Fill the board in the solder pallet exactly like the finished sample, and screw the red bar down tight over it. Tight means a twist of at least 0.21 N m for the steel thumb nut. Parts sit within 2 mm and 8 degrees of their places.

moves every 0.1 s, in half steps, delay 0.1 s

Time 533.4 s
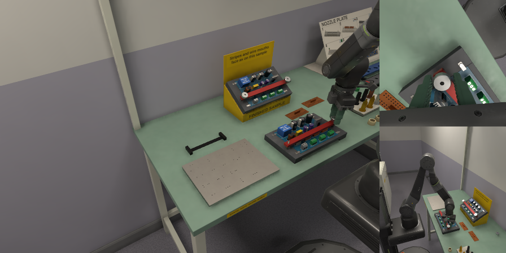C538 R633665460500600500503500400034e624525417

R501500498500390500500
R501500498500388500500
R500500500500388500500
R498498499500390500500
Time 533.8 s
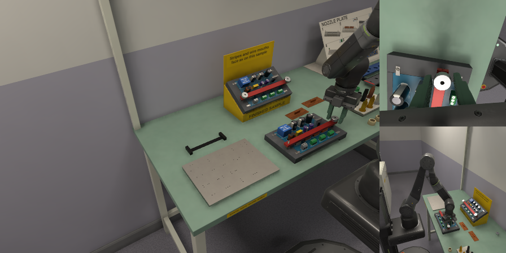C538 R633665460500600500576500435034e624525417

R499498497500390500500
R499500497500388500500
R501500498500388500500
R500500500500390500500
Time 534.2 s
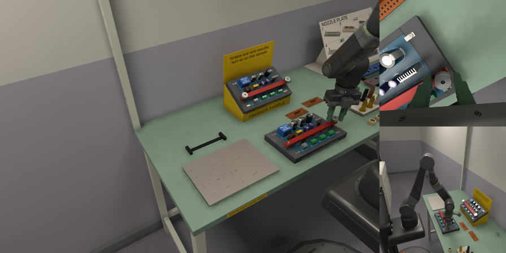C538 R632665459500600500599500512034e624525416

R500498500500390500500
R499498497500388500500
R499498497500388500500
R501500498501390498500
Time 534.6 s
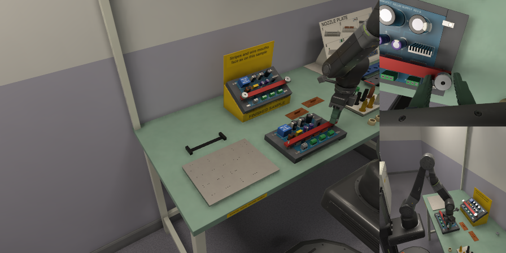C538 R633665460500600500559500581034e624525417

R500500500501390498500
R499500497500388500500
R499498497500388500500
R501498498500390500500
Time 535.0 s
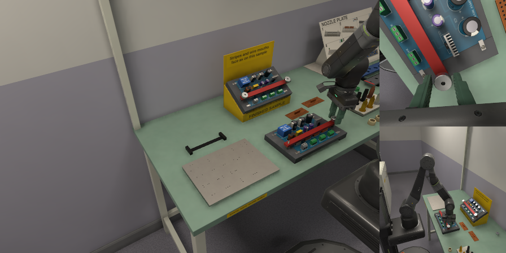C538 R632665459500600500480500598034e624525417

R500500500500390500500
R500500500500388500500
R498498499500388500500
R499498497500396500500
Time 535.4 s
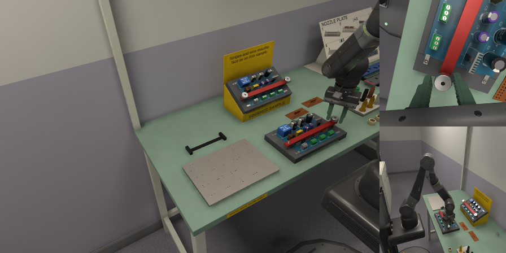C538 R633665460500600500414500551034e624525417

R501500498500436500500
R501500498500476500500
hold
R499498497500502500466
